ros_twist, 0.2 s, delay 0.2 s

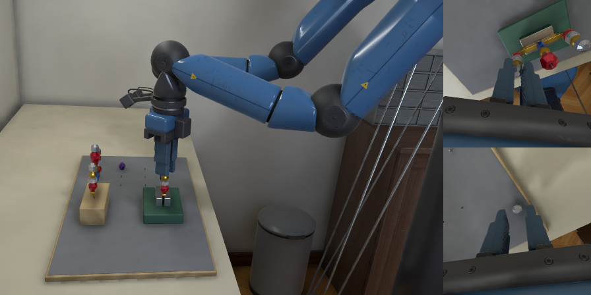R 604 -227 55, 0 0 -100, -23 -97 0, 26. L 558 101 135, 0 0 -100, -42 -91 0, 14. Camera 474 944 514, -3 -93 -36, -100 0 9

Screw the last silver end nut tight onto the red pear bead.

right_twist: {linear: {x: 0.000, y: 0.000, z: 0.000}, angular: {x: 0.00, y: 0.00, z: 0.00}}
right_gripper: {position: 0.026}
left_twist: {linear: {x: 0.000, y: 0.000, z: 0.000}, angular: {x: -0.01, y: 0.01, z: -2.09}}
left_gripper: {position: 0.000}
